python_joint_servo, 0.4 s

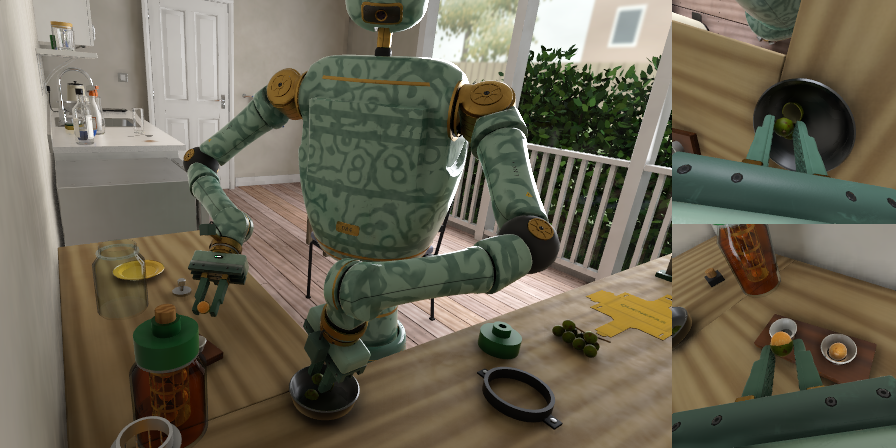R joints 30 50 -73 115 -4 -47 -96, 444 -145 865, 76 36 -54, 43 -90 0, 24. L joints 52 31 -66 82 -134 92 -10, 455 131 839, -14 -31 -94, 39 86 -34, 24. Torso joints 384. Base. Camera 962 420 1304, -83 -46 -32, -50 86 7
right.servo_j([0.524, 0.867, -1.267, 2.009, -0.075, -0.829, -1.673])
right.gripper.move(0.024)
left.servo_j([0.910, 0.541, -1.155, 1.425, -2.330, 1.611, -0.177])
left.gripper.move(0.024)
torso.move(0.384)
base.move(0.000, 0.000, 0.000)

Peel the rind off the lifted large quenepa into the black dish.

right.servo_j([0.524, 0.866, -1.268, 2.009, -0.075, -0.830, -1.673])
right.gripper.move(0.022)
left.servo_j([0.909, 0.542, -1.155, 1.427, -2.330, 1.611, -0.176])
left.gripper.move(0.035)
